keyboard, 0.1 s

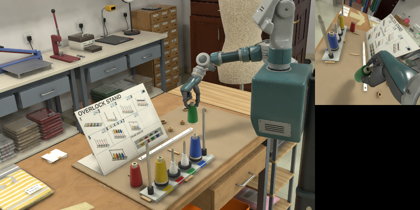R 124 754 1693, 9 97 -21, -91 0 -41, 21, tips 15 22 124, 15 70 125, 7 45 63, -10 43 56, -22 42 51. Base. Camera 941, -2 40 92, 100 6 0

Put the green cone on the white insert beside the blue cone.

> a6 r8 s21 q1 x15
